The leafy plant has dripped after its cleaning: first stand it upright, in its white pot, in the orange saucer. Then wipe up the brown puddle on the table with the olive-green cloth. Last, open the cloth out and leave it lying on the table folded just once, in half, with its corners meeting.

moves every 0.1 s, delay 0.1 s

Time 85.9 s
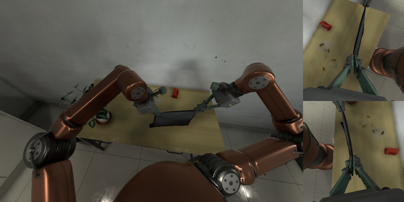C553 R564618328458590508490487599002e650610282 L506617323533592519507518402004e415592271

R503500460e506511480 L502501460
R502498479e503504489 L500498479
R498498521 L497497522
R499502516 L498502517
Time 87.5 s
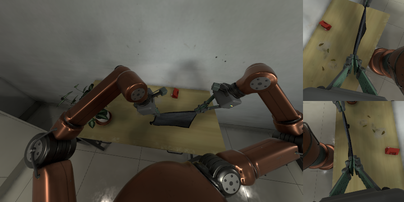C553 R564617324458590508490487599002e650610281 L507617319533592519507518402004e415593270

hold
hold
hold
hold
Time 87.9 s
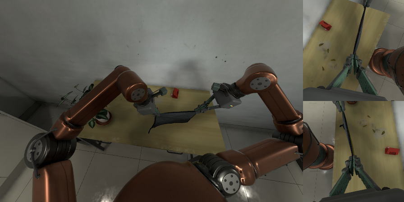C553 R564617324458590508490487599002e650610281 L507617319533592519507518402004e415593270

hold
hold
hold
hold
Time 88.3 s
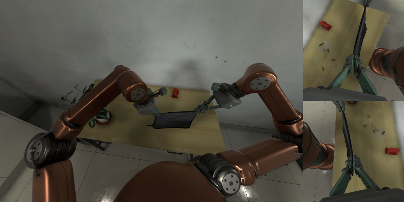C553 R564617324458590508490487599002e650610281 L507617319533592519507518402004e415593270

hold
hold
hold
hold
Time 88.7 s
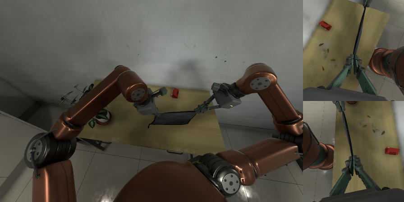C553 R564617324458590508490487599002e650610281 L507617319533592519507518402004e415593270

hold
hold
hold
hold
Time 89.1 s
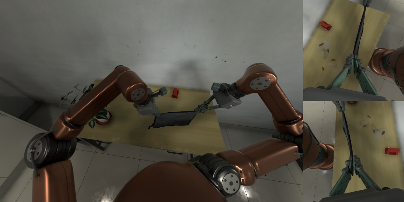C553 R564617324458590508490487599002e650610281 L507617319533592519507518402004e415593270

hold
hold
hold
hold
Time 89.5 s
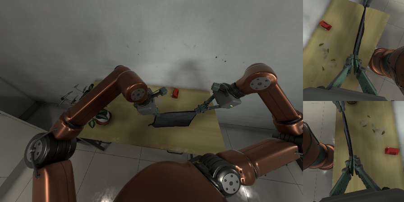C553 R564617324458590508490487599002e650610281 L507617319533592519507518402004e415593270

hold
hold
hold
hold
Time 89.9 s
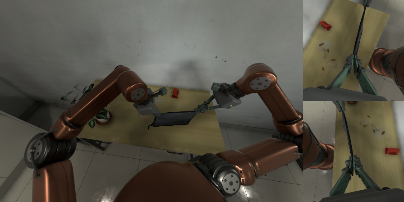C553 R564617324458590508490487599002e650610281 L507617319533592519507518402004e415593270

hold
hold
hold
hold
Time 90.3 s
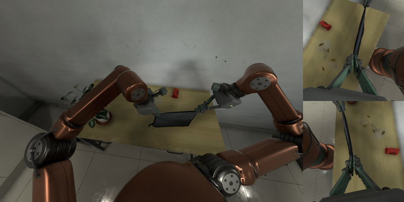C553 R564617324458590508490487599002e650610281 L507617319533592519507518402004e415593270

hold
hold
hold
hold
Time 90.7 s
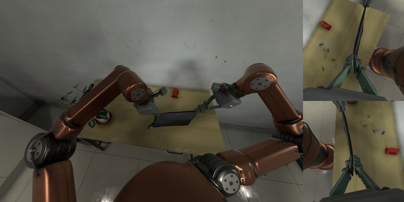C553 R564617324458590508490487599002e650610281 L507617319533592519507518402004e415593270

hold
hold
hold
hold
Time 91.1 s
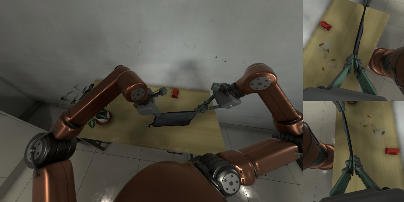C553 R564617324458590508490487599002e650610281 L507617319533592519507518402004e415593270

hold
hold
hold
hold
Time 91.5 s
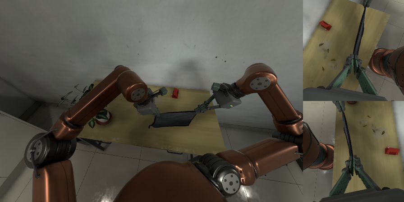C553 R564617324458590508490487599002e650610281 L507617319533592519507518402004e415593270

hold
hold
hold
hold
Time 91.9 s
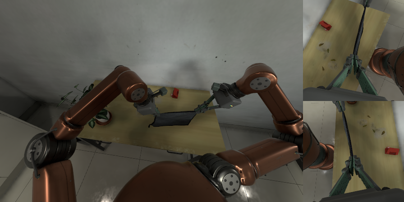C553 R564617324458590508490487599002e650610281 L507617319533592519507518402004e415593270

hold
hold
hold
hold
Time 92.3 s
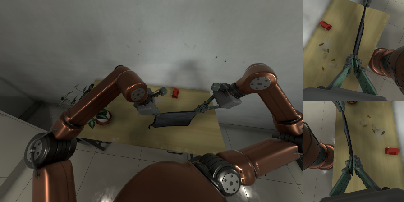C553 R564617324458590508490487599002e650610281 L507617319533592519507518402004e415593270

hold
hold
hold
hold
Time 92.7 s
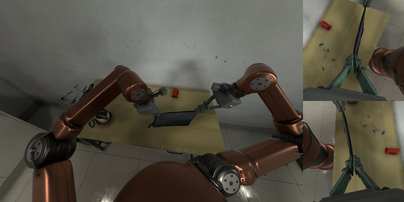C553 R564617324458590508490487599002e650610281 L507617319533592519507518402004e415593270

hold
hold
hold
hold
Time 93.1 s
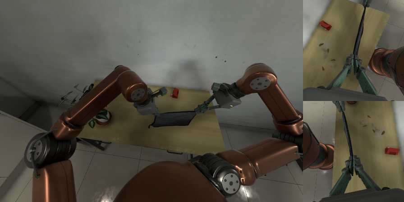C553 R564617324458590508490487599002e650610281 L507617319533592519507518402004e415593270

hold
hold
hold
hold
